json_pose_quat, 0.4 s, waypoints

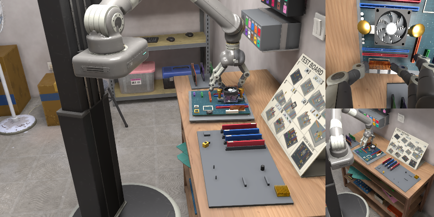R 469 378 69, 0 0 -100, -96 -29 0, 53, tips 0 -40 175, 30 96 176, 0 37 177, -30 94 176. Base. Camera 713 -1104 717, -33 83 -46, 94 34 -7
{"arm": {"position": [0.469, 0.378, 0.069], "rotation": [0.000, 0.804, -0.595, -0.002], "gripper": 0.053, "thumb": [0.000, -0.040, 0.175], "index": [0.030, 0.096, 0.176], "middle": [0.000, 0.037, 0.177], "ring": [-0.030, 0.094, 0.176]}, "base": [0.000, 0.000, 0.000]}

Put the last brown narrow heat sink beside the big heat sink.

{"arm": {"position": [0.471, 0.379, 0.058], "rotation": [-0.008, 0.804, -0.595, 0.003], "gripper": 0.038, "thumb": [0.000, 0.000, 0.160], "middle": [0.000, -0.018, 0.151], "ring": [-0.030, 0.095, 0.176]}}
